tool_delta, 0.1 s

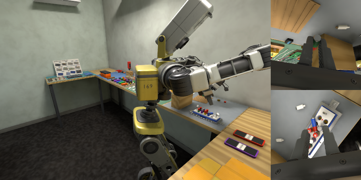R 460 364 768, 46 88 10, -15 19 -97, 26. L 560 420 1022, -59 80 14, -43 -16 -89, 12. Base. Camera 498, -1 33 94, 100 4 0

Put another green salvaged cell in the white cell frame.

R503491498508517501500 L507537490485497491488 B500500500
